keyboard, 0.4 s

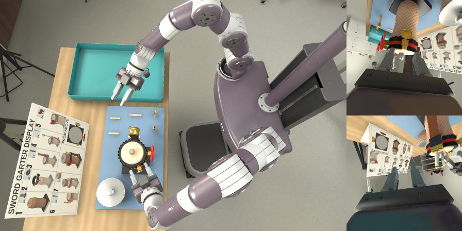R -165 860 377, -48 57 -67, 81 1 -58, 34. L -73 908 106, -36 62 70, -89 1 -46, 49. Base. Camera 1942, 6 94 34, 100 -6 0

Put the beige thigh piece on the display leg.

L> a25 f19 s51 i1 q10 j1 z6
